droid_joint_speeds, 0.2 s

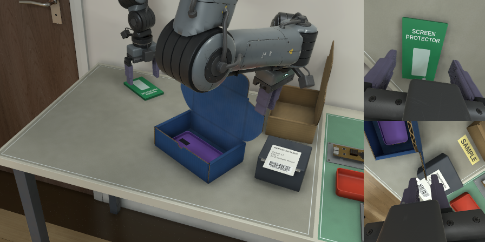R joints -21 4 -13 106 -43 -80 -48, 257 -103 1007, -1 14 -99, 97 24 2, 24. L joints -16 49 -38 77 -27 -28 -16, 166 419 856, 0 0 -100, -100 -9 0, 94. Torso joints 762. Base. Camera -357 -735 1540, 42 71 -57, 87 -49 3

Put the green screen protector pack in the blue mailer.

[0.00, 0.00, 0.00, 0.00, 0.00, 0.00, 0.00, 0.74, 0.18, -0.04, -0.02, -0.35, -0.07, 0.21, -0.18, 0.00, 0.000, 0.000, 0.000, 0.00]
